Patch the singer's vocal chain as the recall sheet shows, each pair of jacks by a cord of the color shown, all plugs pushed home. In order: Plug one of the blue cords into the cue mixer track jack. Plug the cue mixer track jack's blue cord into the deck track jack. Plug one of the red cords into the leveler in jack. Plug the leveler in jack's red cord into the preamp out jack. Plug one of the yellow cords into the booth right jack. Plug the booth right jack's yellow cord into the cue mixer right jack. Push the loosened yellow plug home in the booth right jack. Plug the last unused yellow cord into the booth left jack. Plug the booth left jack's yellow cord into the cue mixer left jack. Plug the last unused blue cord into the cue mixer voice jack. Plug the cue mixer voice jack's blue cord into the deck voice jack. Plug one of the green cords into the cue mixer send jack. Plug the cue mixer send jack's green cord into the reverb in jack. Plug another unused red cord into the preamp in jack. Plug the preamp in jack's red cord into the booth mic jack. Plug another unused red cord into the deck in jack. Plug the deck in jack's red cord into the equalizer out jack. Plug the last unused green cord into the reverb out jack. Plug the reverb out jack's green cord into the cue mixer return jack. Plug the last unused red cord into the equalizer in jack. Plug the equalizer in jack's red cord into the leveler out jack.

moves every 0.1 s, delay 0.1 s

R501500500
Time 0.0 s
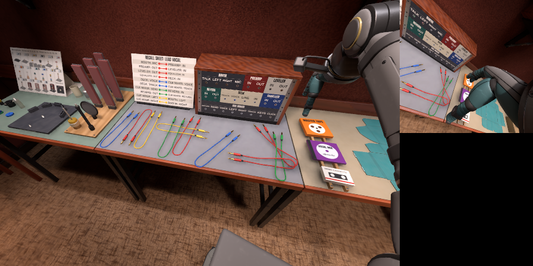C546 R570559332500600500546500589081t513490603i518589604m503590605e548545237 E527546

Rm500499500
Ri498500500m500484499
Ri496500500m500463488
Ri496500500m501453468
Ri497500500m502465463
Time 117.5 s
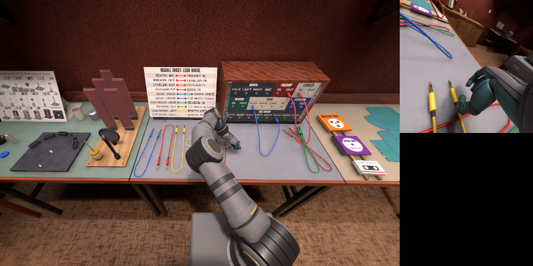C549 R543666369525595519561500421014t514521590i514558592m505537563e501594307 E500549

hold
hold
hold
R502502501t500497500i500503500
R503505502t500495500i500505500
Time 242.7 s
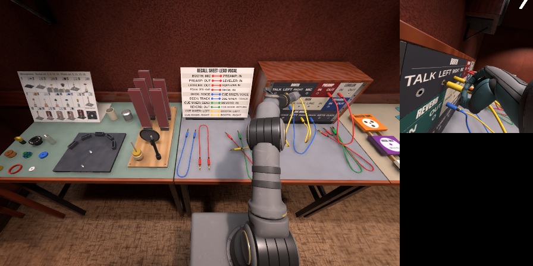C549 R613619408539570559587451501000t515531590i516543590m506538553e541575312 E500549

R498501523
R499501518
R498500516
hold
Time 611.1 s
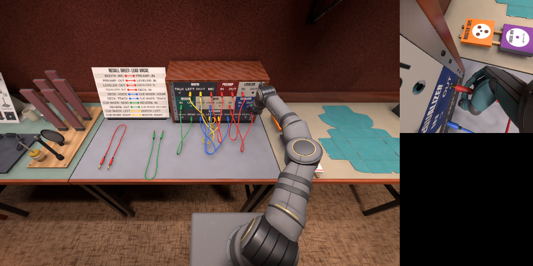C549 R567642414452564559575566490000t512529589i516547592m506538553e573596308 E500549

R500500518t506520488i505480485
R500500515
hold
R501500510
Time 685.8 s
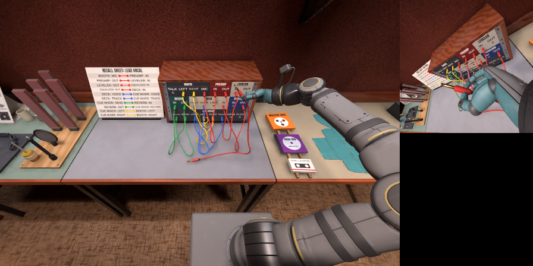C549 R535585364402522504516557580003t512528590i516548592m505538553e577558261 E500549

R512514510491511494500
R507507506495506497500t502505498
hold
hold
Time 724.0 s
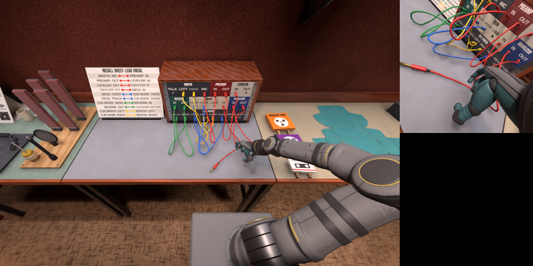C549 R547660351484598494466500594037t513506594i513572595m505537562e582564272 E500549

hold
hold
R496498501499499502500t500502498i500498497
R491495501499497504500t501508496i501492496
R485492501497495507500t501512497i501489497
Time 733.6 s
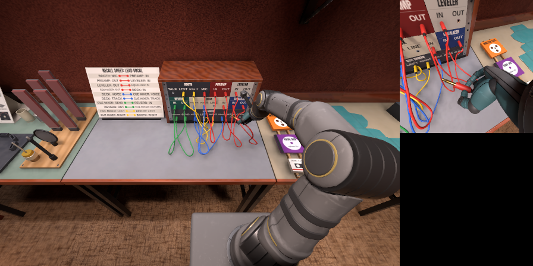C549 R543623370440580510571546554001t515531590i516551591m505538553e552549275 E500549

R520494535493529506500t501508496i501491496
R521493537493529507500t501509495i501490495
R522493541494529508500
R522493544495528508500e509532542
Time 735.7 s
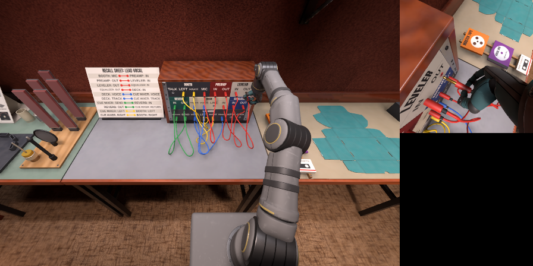C549 R557621406445573540578563493001t515531590i515551591m505538553e554577309 E500549

R499500502
R500500503501503500500
R500499504
R500500505
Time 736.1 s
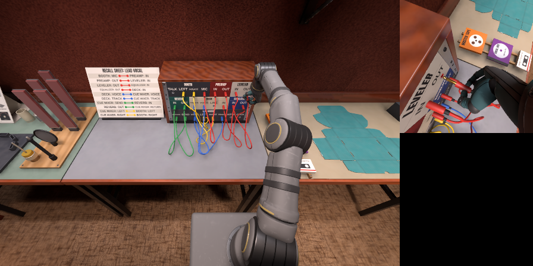C549 R556621407447572544577563490001t515531590i515551591m505538553e554576308 E500549

R500500505
R500500505
R501499504502502500500
R501498502505504500500
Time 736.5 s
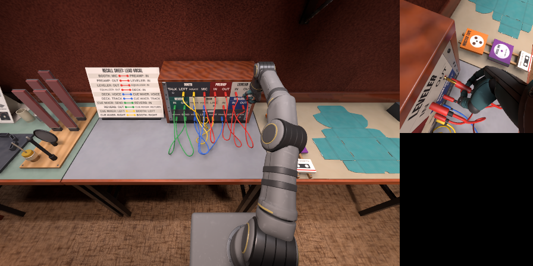C549 R556621409447572544577563489001t515531590i515551591m505538553e553578310 E500549

R502497501508507500500
R502497499510508501500
R502497499510508501500
R502498500508506501500
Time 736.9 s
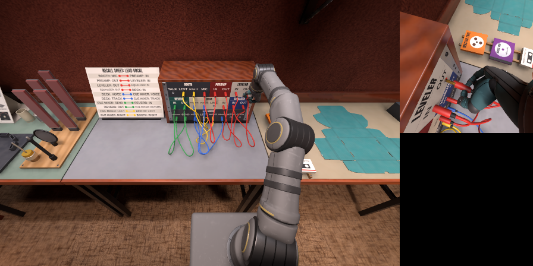C549 R557620409450568554576564489001t515531590i515551591m505538553e553574307 E500549

R501498500505504500500
hold
hold
hold
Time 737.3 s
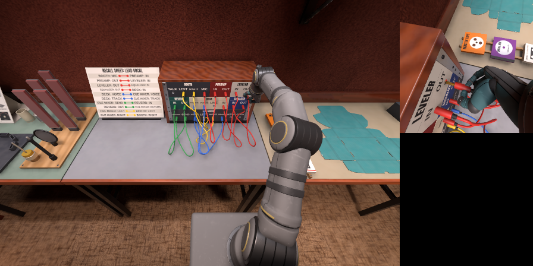C549 R557620410453564560575565490002t515531590i515551591m505538553e554570304 E500549

hold
hold
R501499500
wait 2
R501499500t500507497i501493497
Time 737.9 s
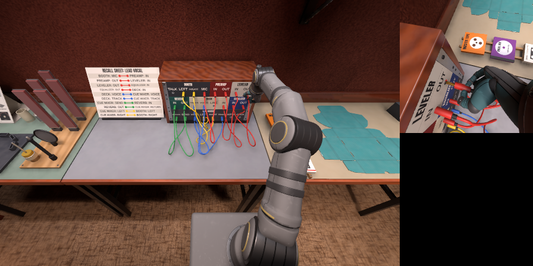C549 R557620410453564560575565490002t515531590i515551591m505538553e554570304 E500549

Rt501509495i502491495
R501499501
R501499502t501509495
R501499505
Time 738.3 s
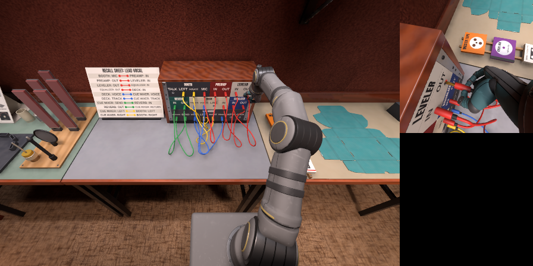C549 R557620410453565560575565490000t515532590i516551591m505538553e554570304 E500549

R500499508t501510495i501490495
R500500512t501512494i501488494
R500499516t502514492i502486492
R500500519501500500500t503516491i503485491
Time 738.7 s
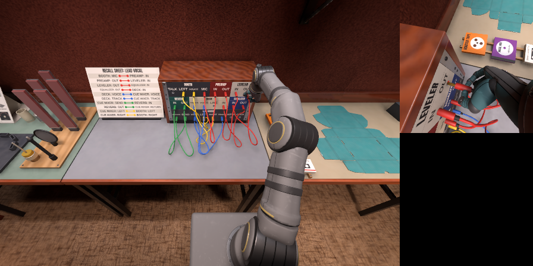C549 R557620412453565560575565489000t514532590i515551591m505538552e553572306 E500549

R500500519t504517489i504483489
R500499519t505519488i504481488
R500500518
R500499514
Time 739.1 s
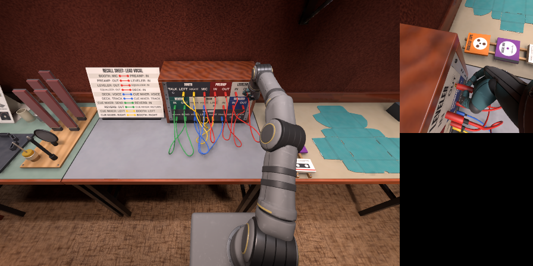C549 R557620417453564560575565489000t512533589i515551590m505538552e552579312 E500549

R500499512
hold
R499500511
R501503505500500500500
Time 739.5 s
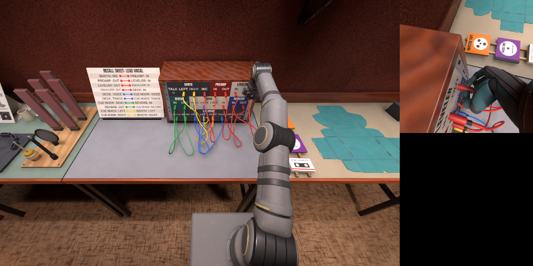C549 R558620419453565560575565488000t511534589i515551591m506539552e550585316 E500549

hold
hold
R501502506
hold
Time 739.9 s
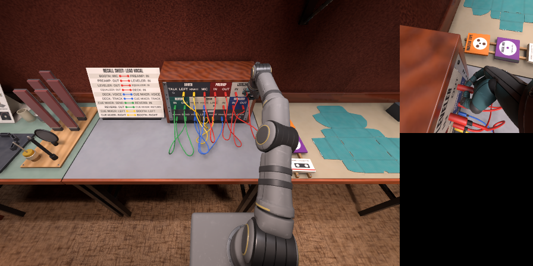C549 R558620418454565561575565487000t510533589i515550591m505539551e551582314 E500549

R501502506
R500502505
R500502504
R500502503
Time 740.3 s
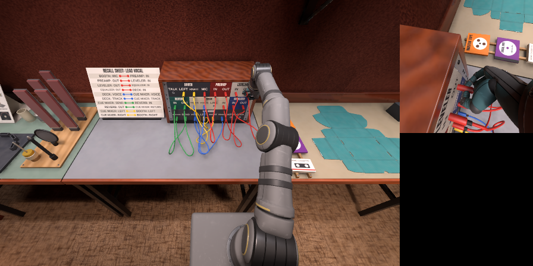C549 R558620418454565561575565487000t511533589i515550591m505539552e551582314 E500549

R500501502
R500501501
R500501500
R500501500
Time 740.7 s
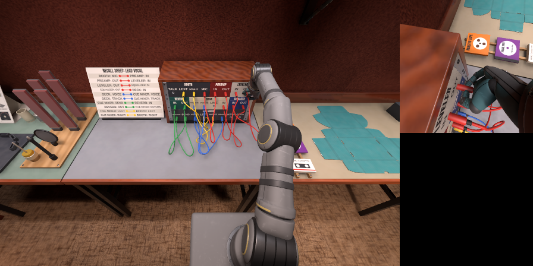C549 R557620417454565561575565488000t511533589i515550591m505538552e551580312 E500549

R500501499
hold
hold
R500500499t505516490i503484490
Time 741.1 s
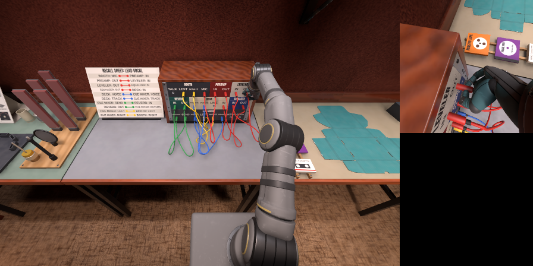C549 R557620416454565561575565488000t512533589i516550591m505538552e551579311 E500549

Rt504512494i502488494m500500499
R500500498t503508496i501492496
hold
R500500499t503510495i502491495
Rt503512493i502489494m500500501
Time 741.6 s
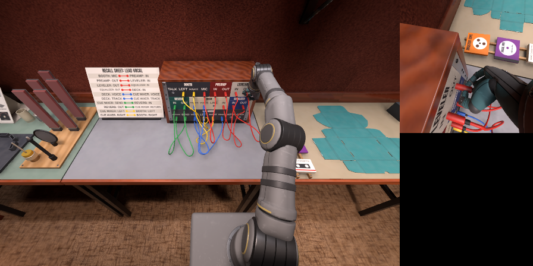C549 R557620416454565560575565488000t513532590i515550591m506538552e552578310 E500549

Rt503514492i502487493
Rt503516490i502485491
Rt504518489i504484490
Rt504520487i503482488
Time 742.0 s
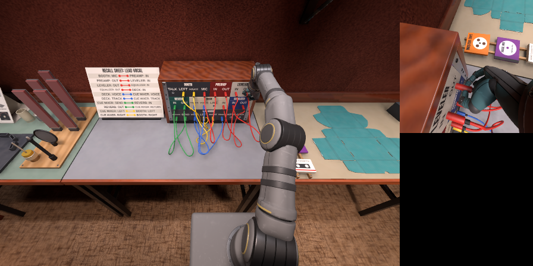C549 R557620416453565560575565488000t514532589i517550591m506538552e552578310 E500549

Rt504519487i503482488
Rt504513492i503487492m500499502
Rt501498499i500501498m500499505
Rt500485502i498513501m500499508
Rt500482502i498516501
Rt499484502i498514501m499500507
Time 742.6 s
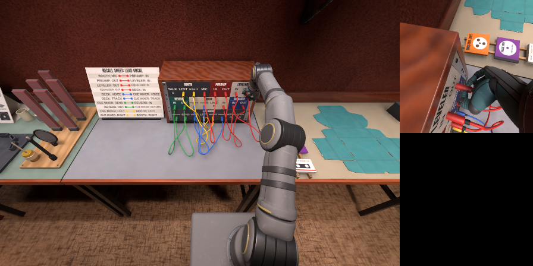C549 R557620416453565560575565488004t514528590i515553590m506536556e552578310 E500549

Ri499506500m499501507
Rt500497499i500501500m499502507
Rm500502506
Rm500502505
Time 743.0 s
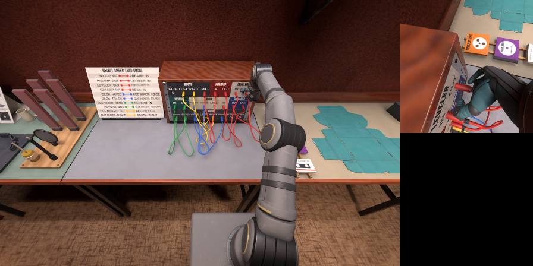C549 R557620416454565560575565488026t513513591i513566591m505536562e552578310 E500549

hold
Rm500503504
hold
R502501500m500503503
R503499497
R507495493
R510490487m499502502
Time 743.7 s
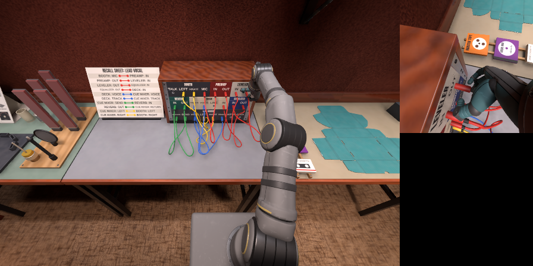C549 R558619415454565560575565488026t514513590i513566591m506537564e552577310 E500549

R512483476
R513477465m500500499
R513476452m500498497
R513479442
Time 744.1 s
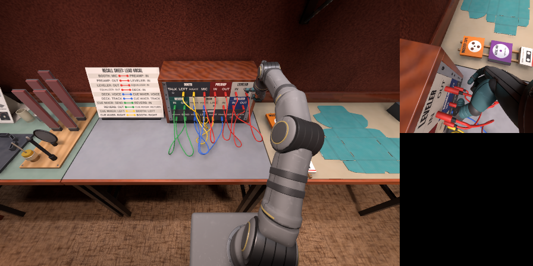C549 R561614407454564561575565488027t514513590i513566591m505538565e554569303 E500549

R514483436499500500500
R515486433
R517489433
R518491433
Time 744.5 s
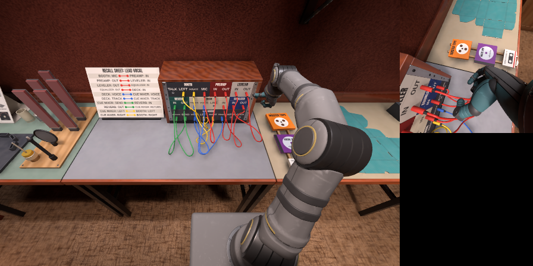C549 R566608387454564561575565488026t514513590i513566591m505537563e554554285 E500549

R521497435
R524503436
R529511440
R533519444
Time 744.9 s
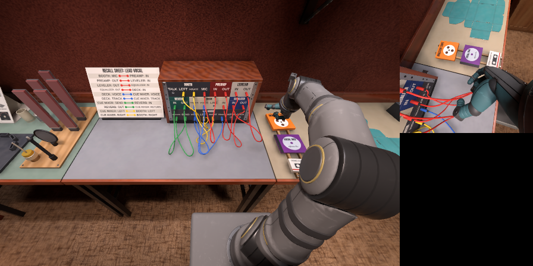C549 R573608366454565561575565488026t514513590i513566591m505537563e546546268 E500549

R536526449
R538532453
R536532460
R531529467
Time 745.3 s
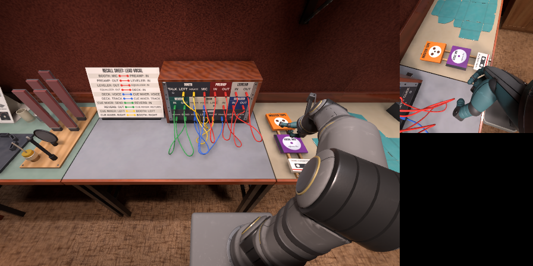C549 R584616349453565560575565488026t514513590i513566591m505537563e541545261 E500549

R524523475
R518517482
R512512488
R508507493
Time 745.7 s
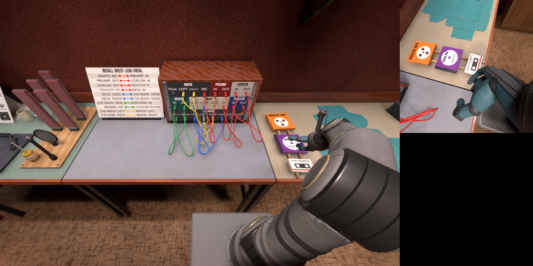C549 R592623340453565560575565488026t514513590i513566591m505537563e543545261 E500549

R504504496
hold
hold
hold
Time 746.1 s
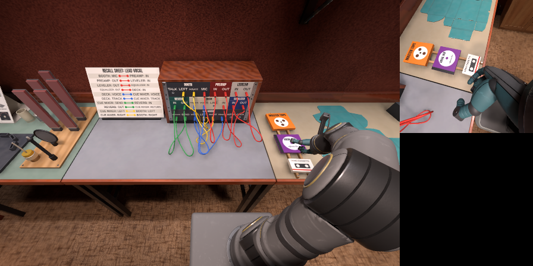C549 R593625339454565560575565488026t514513590i513566591m505537563e544545261 E500549

hold
hold
hold
R500501501
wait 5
